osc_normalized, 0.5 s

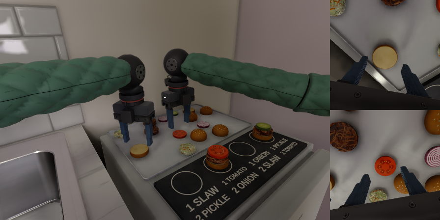R 808 -79 59, 0 -1 -100, 19 -98 0, 63. L 770 88 57, 0 0 -100, -69 -72 0, 70. Base. Camera 304 191 337, 85 -37 -37, -41 -91 -5

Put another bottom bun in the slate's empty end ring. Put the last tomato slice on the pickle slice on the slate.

[-0.001, 0.002, -0.013, 0.001, 0.000, -0.011, -0.15, 0.009, 0.000, -0.008, 0.000, 0.004, -0.017, -0.26, 0.000, 0.001, 0.001]
